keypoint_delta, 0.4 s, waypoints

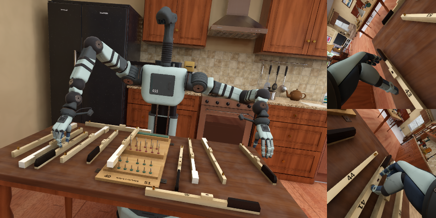R -394 375 791, 0 100 0, -15 0 -99, 20, tips 13 16 104, 12 60 105, 5 37 54, -8 33 51. L 468 340 825, 0 100 0, 1 0 100, 81, tips 13 10 103, 18 -89 104, 3 -89 105, -11 -90 102. Base. Camera 410, 2 23 97, 100 -10 0

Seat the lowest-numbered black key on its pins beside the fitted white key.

R501493500497499485501499515t501510498i501491498m500500500r500498502 L500500500 B500500500
